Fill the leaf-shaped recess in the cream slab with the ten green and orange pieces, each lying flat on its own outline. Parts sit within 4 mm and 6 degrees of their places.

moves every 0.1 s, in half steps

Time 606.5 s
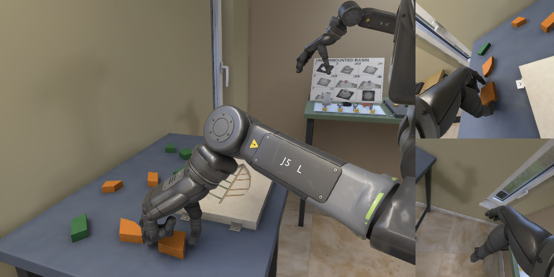C519 R600535533500600500424500564096t515488623i521606624m504606625r487607622l472604602e695505510 L482583353497600500600503500036t515489624i515418625m506457575r490460566l478461560e562545296

L497492499t500495500i500505500
Lt500496500i500505500
Li500505500
Lt500496500i500505500
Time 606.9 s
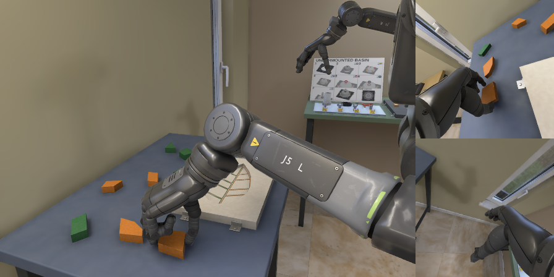C519 R600535533500600500424500564096t515488623i521606624m504606625r487607622l472604602e695505510 L482582353497600500600503499030t515485624i515424625m506457575r490460566l478461560e562545296

Lt500501500i500505500
Li500505500
Lt500499500i500501500
Lt500493500i500504499m500500498r500500499l501500499
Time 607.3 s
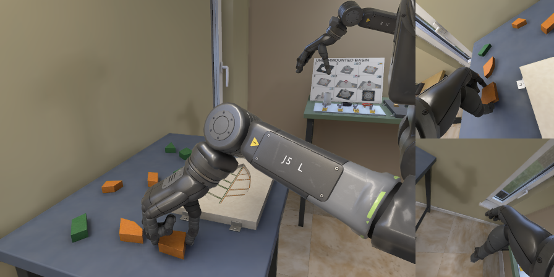C519 R600535533500600500424500564096t515488623i521606624m504606625r487607622l472604602e695505510 L482582353497600500600503499028t515485624i515427625m506457575r490460566l478461560e562545296

L498498501t501488499i501508498m500500497r500500497l501500497
L498490501i501509498m500500497
L499480503t501490499i501510498m500500497r500500497
L502464506500510500500m500500497r500500497l501500498
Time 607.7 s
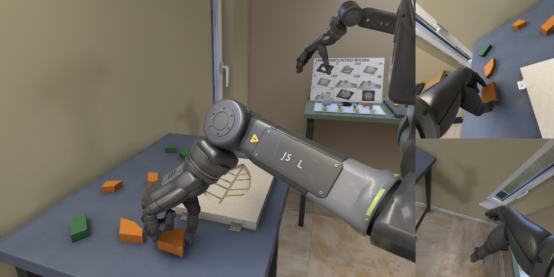C519 R600535533500600500424500564096t515488623i521606624m504606625r487607622l472604602e695505510 L482580353497600500600503499026t515483624i516428625m506456571r490460563l479461557e562544295

L506454511500520500500m500500497l501500498
L514450523499532498500m500500497r500500497l500500498
L521454533499540498500m500500497r500500497l500500498
L530466547499544498500
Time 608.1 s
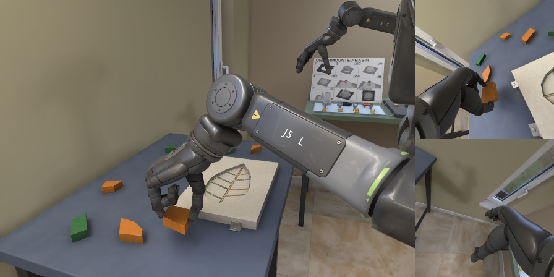C519 R600535533500600500424500564096t515488623i521606624m504606625r487607622l472604602e695505510 L485571357497600500598503478026t515483624i515428625m506456567r490460559l479461554e559538292

L535478556500546500500t500490499m500500497r500499497l500499498
L540490561502546499500
L540494561502546499500
L540500561502544499500m500499498r499499499l500499499
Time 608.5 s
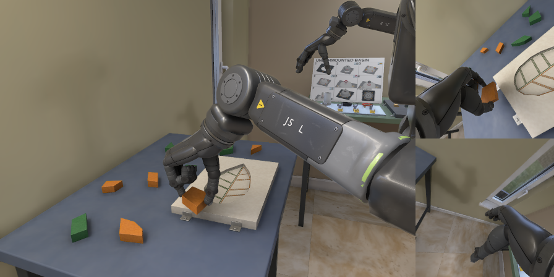C519 R600535533500600500424500564096t515488623i521606624m504606625r487607622l472604602e695505510 L493569369498600501587503450026t515483625i515428625m507456565r490459557l479460552e557534290

L538500561500544500500
L540500561500546500500
L540498561500546500500r500499499l500499499
L540498561501544497500
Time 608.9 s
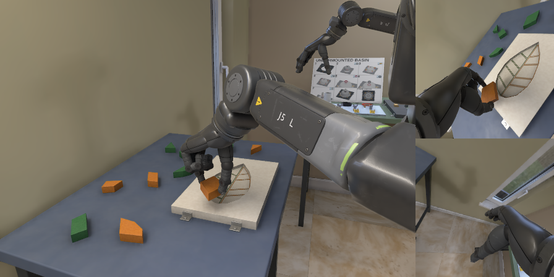C519 R600535533500600500424500564096t515488623i521606624m504606625r487607622l472604602e695505510 L501569380498600502569503427026t515483625i515428625m506455563r490458556l478458551e552532290

L538498561501544497500
L538500559502544499500
L540504561500546500500
L540512561500546500500
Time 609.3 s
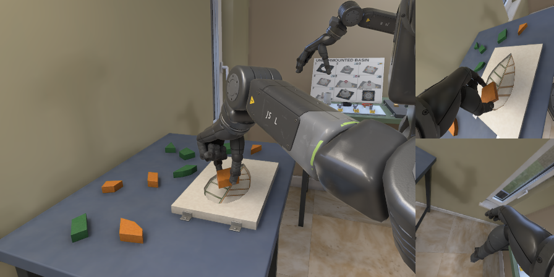C519 R600535533500600500424500564096t515488623i521606624m504606625r487607622l472604602e695505510 L509570391498600502545502411026t515483625i515428625m506455563r490458556l478458551e546533294

L538518559499544498500
L534524554501544497500
L530522547502544499500
L522522535502538499500
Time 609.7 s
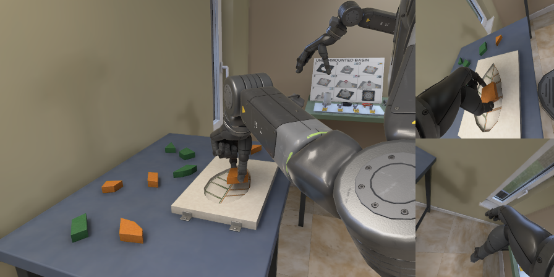C519 R600535534500600500424500564096t515488623i521606624m504606625r487607622l472604602e695505510 L515573400499600502521502402026t515483625i515428625m506455563r490458556l478458551e541538302

L516516522502530499500
L507510510
L501502504500506500500
hold
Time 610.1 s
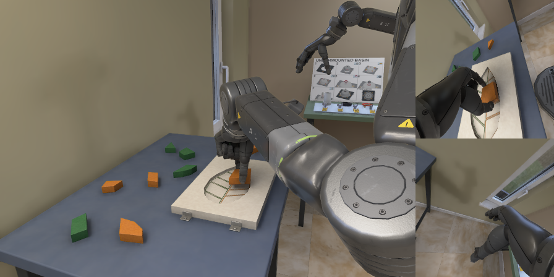C519 R600535534500600500424500564096t515488623i521606624m504606625r487607622l472604602e695505510 L517576403500600503507503400026t515483625i515428625m506455563r490458556l478458551e539539304

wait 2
L498502501
L496504501502502499500
L496506501
L495506504504502499500
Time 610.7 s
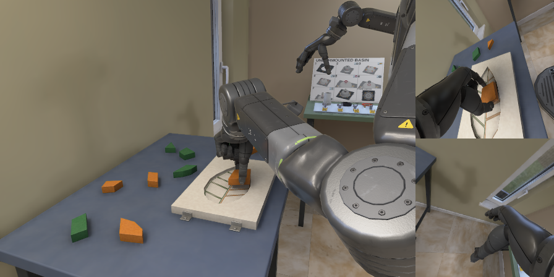C519 R600535534500600500424500564096t515488623i521606624m504606625r487607622l472604602e695505510 L517576403500600503507503400026t515483625i515428625m506455563r490458556l478458551e539540304

L497508503
L498510501
L500510500
L500510500
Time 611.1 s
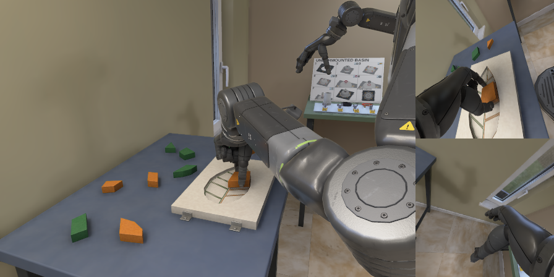C519 R600535534500600500424500564096t515488623i521606624m504606625r487607622l472604602e695505510 L517578404500600505506505400026t515483625i515428625m506455563r490458556l478458551e540540304

L498508501
hold
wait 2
Lt500495499i500505499
Lt500501500i500501500
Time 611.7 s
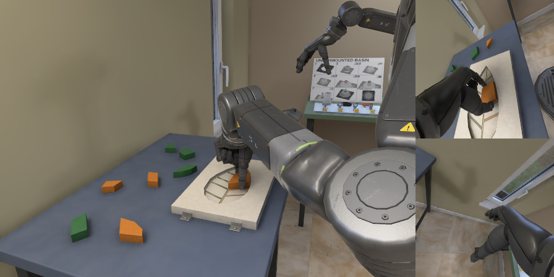C519 R600535534500600500424500564096t515488623i521606624m504606625r487607622l472604602e695505510 L517579404500600505506504400026t515483624i515428625m506455563r490458556l478458551e540540305

Li500499500
Lt500502500i500498500
Lt500502500i500498500
Lt500503500i500497500
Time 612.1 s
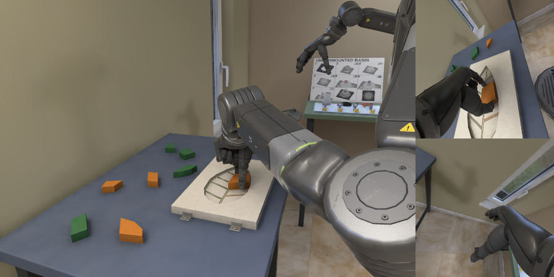C519 R600535534500600500424500564096t515488623i521606624m504606625r487607622l472604602e695505510 L517579404500600505506505400030t515485624i515425625m506455563r490458556l478458551e540541305

Lt500503500i500495500m500501504r500500503l501502502
Li500495500m500501507r500501504l500501503
Lt500501500m500502507r500502508l501502506
Lm500500506l500500504
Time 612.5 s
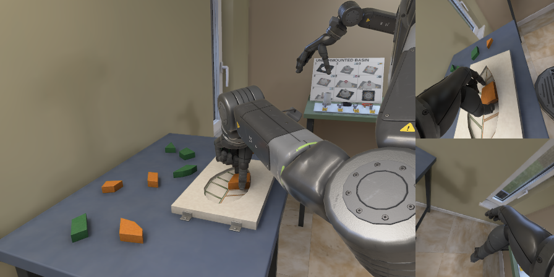C519 R600535534500600500424500564096t515488623i521606624m504606625r487607622l472604602e695505510 L517579404500600505506505400034t515488624i515420625m506457570r490460562l478460555e540540304

L498492501m500500505l500501502
L500480500r500500502l500500502
L494470502500496500500r500500502
L487468506500488500500
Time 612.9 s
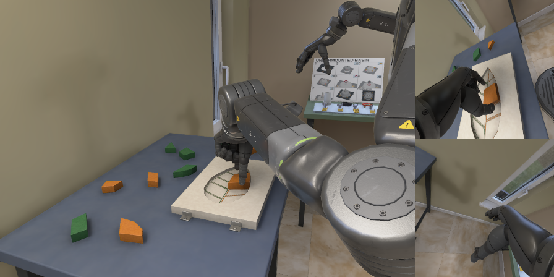C519 R600535534500600500424500564096t515488623i521606624m504606625r487607622l472604602e695505510 L517576404500600505507505400034t515488624i515420625m506457574r490460565l478460558e539540304

L473474515500476500500l500500501
L456486527500468500500
L435494540498462501500
L419500549498460501500
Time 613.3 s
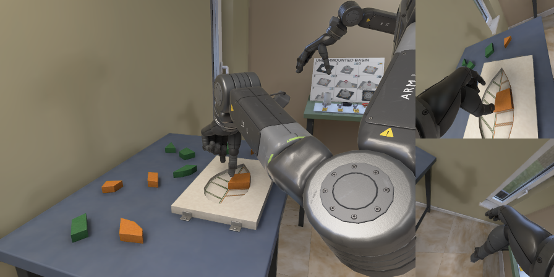C519 R600535533500600500424500564096t515488623i521606624m504606625r487607622l472604602e695505510 L508573409499600504528504404034t515488624i515420625m506457574r490460566l478460559e537543310

L408500555498460501500l501501501
L405502558500460500500
L410508554500460500500
L423516548500460500500
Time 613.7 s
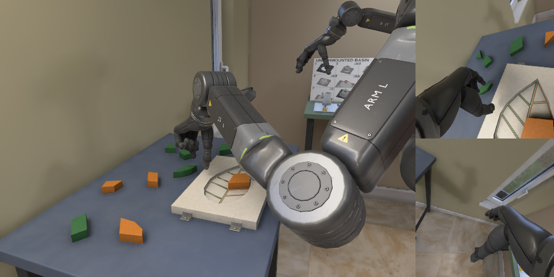C519 R600535534500600500424500564096t515488623i521606624m504606625r487607622l472604602e695505510 L491574420499600503552503415034t515488624i515420625m506457574r490460566l479461560e532549326

L438520537498464501500
L455518525499470503500
L471514514499480503500
hold
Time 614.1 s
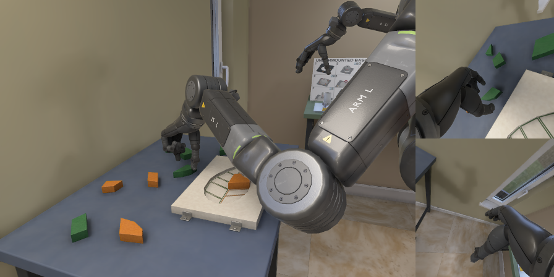C519 R600535534500600500424500564096t515488623i521606624m504606625r487607622l472604602e695505510 L483577424498600502566503425034t515488624i515420625m506457574r490460566l479461560e531552336

hold
hold
L500500500
hold
L498502501502500499500t500495500i500505500
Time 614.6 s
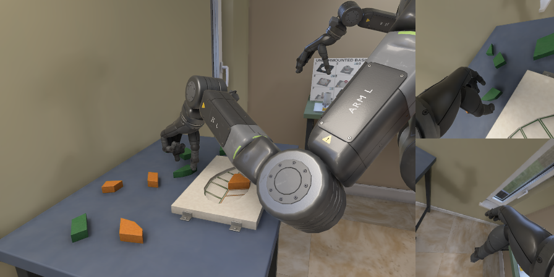C519 R600535534500600500424500564096t515488623i521606624m504606625r487607622l472604602e695505510 L483577425498600502566503425034t515488624i515420625m506457574r490460566l479461560e531552337

L497508499
L499512496t500495500
L499514496t500496500i500504500
L499512498t500496500i500504500
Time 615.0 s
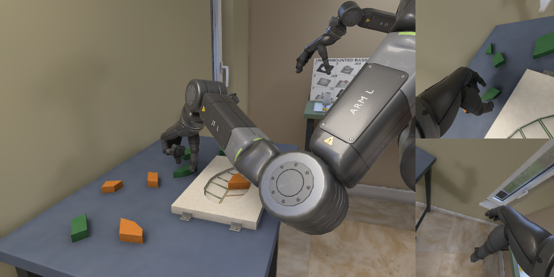C519 R600535534500600500424500564096t515488623i521606624m504606625r487607622l472604602e695505510 L483579424498600502566503425027t515483624i515425625m506457574r490460566l479461560e532553336

L498512501t500496500i500504500
L500512500502500499500t500496500i500504500
L499510498t500495500i500504500
L499508498t500495500i500504500
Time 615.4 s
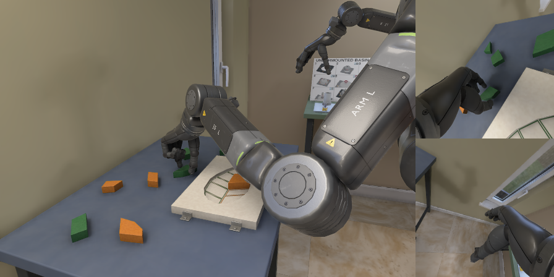C519 R600535534500600500424500564096t515488623i521606624m504606625r487607622l472604602e695505510 L483581425498600503566504425019t515478625i515430625m507457574r490460566l479461560e532554336

Lt500495500i500504500
Lt500495500i500504500
Lt500495500i500504500
Lt500495500i500504500
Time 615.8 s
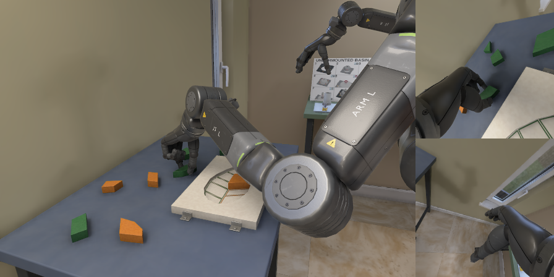C519 R600535534500600500424500564096t515488623i521606624m504606625r487607622l472604602e695505510 L483582425498600503566504425012t515473625i515434625m507457574r490460566l479461560e533554336

Lt500499500i500501500
Lt501495498i501505498m500500499r500500499l500500499
Lt501491497i501509497m500500497r500500497l500500497
L497494499l501500497
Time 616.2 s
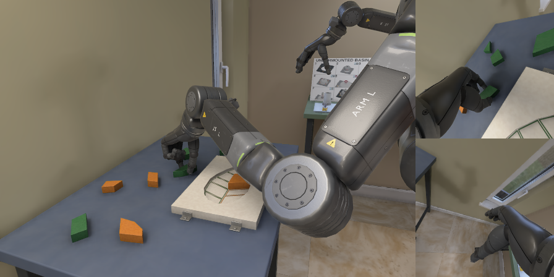C519 R600535534500600500424500564096t515488623i521606624m504606625r487607622l472604602e695505510 L483582425498600503566504425010t515471624i515435625m507457572r490460564l479461558e533554336

L497486499m500500497r500500497
L499472496500504500500t500491498i501508498m500500497r500500497l501499497
L500458494500514500500i501509498m500500497
L503450489500526500500m500500497r500500497
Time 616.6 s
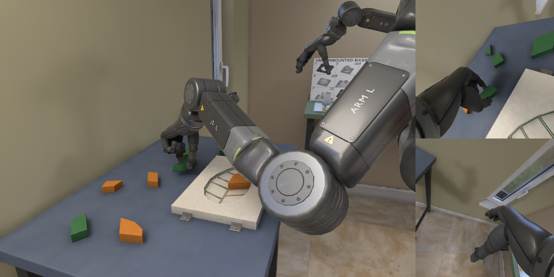C519 R600535534500600500424500564096t515488623i521606624m504606625r487607622l472604602e695505510 L483576424498600503562504422010t515471624i515435625m507457569r490460561l479460555e531552335

L505450484500536500500t501491498m500500497r500500497l500500498
L509460476500542500500m500500497l500500498
L511472469500542500500m500500497r500499497l500500498
L514484464502544499500
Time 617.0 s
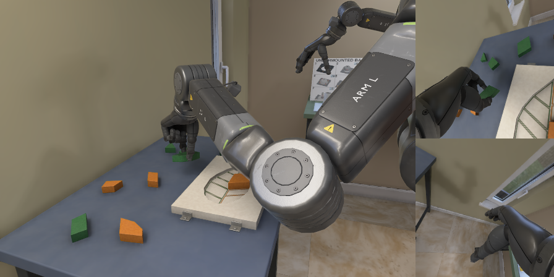C519 R600535534500600500424500564096t515488623i521606624m504606625r487607622l472604602e695505510 L485570421498600503543504410010t515471624i515435625m507456566r490460558l479460553e527546330

L516492464501544497500m500499498l500499499
L516498464499544498500e500484468
L516498464499544498500m500499498r499499499
L516500464500544500500
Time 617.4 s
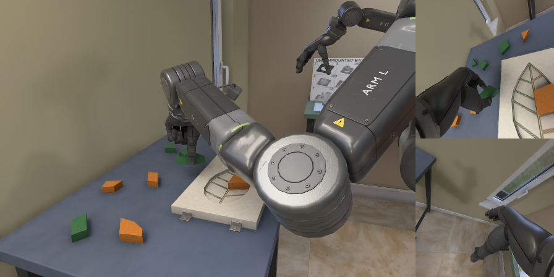C519 R600535534500600500424500564096t515488623i521606624m504606625r487607622l472604602e695505510 L489569413500600504512504401010t515471624i515435625m507455563r490459557l479459551e527543323

L516500464500544500500r500498499l500499499
L516500464500544500500
L516500464499544498500
L516498464499544498500
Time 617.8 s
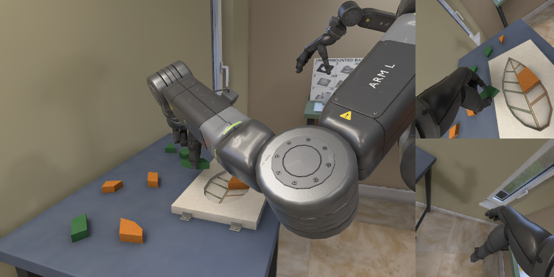C519 R600535534500600500424500564096t515488623i521606624m504606625r487607622l472604602e695505510 L492569406501600504484504401010t515471624i515435625m507455562r490457556l478458551e526540319

L516498465499544498500
L516500464500544500500
L516500465500544500500
L516500464500544500500
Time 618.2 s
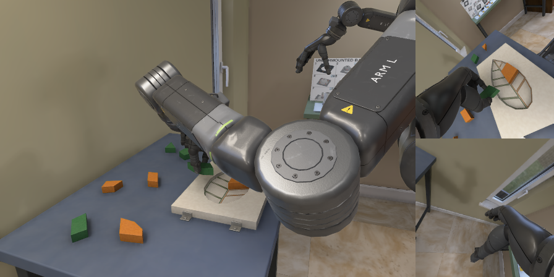C519 R600535534500600500424500564096t515488623i521606624m504606625r487607622l472604602e695505510 L495569400502600504457504410010t515471624i515435625m507455562r490457556l478458551e526537318

L516498464499544498500
L514500464499544498500
L514500466499544498500
L515506468500544500500
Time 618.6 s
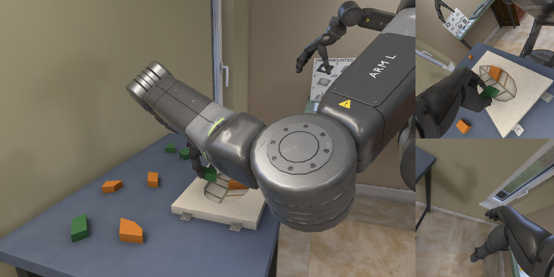C519 R600535534500600500424500564096t515488623i521606624m504606625r487607622l472604602e695505510 L498569394503600503436504424010t515471624i515435625m507455562r490457556l478458551e524536318

L514514470500542500500
L509518476500538500500
L507518483500532500500
L505512490497522499500
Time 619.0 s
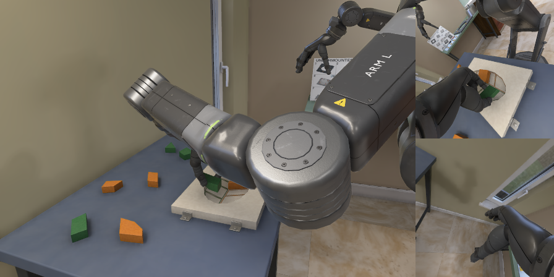C519 R600535534500600500424500564096t515488623i521606624m504606625r487607622l472604602e695505510 L500572389503600503417504444010t515471624i515435625m507455562r490457556l478458551e524535319

L503506495497512499500
hold
L498500501
hold
L498500501503500501500
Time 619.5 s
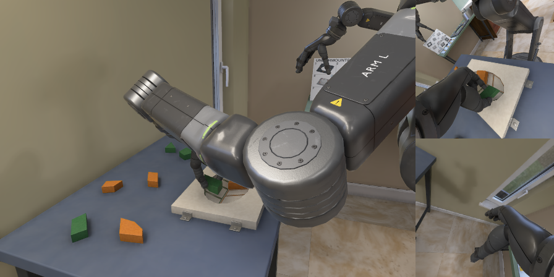C519 R600535534500600500424500564096t515488623i521606624m504606625r487607622l472604602e695505510 L500573389504600501416504446010t515471624i515435625m507455562r490457556l478458551e523536320

L501502497511496509500
L504502494523494518500
L506504492529492524500
L506504492531494526500
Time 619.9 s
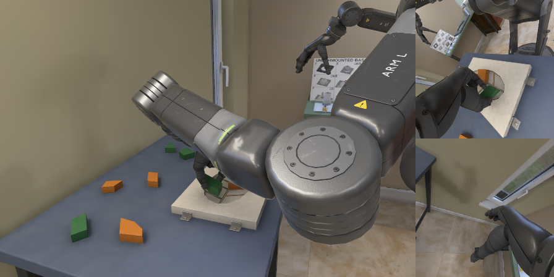C519 R600535534500600500424500564096t515488623i521606624m504606625r487607622l472604602e695505510 L501574388492599515417502444010t515471624i515435625m507455562r490457556l478458551e528535313

L504504492531492526500
L504504494531492526500
L504504494531492526500
L505506496529494524500
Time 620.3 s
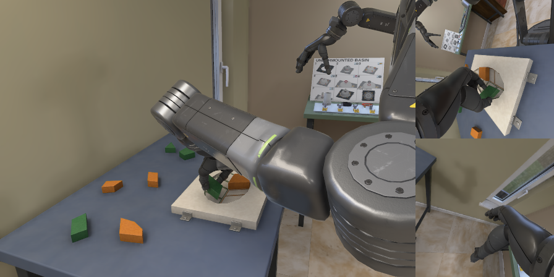C519 R600535533500600500424500564096t515488623i521606624m504606625r487607622l472604602e695505510 L501574388477592531420500440010t515471624i515435625m507455562r490457556l478458551e537533301

L503508497519496515500
L499510498
L496512501503500501500
L496514501
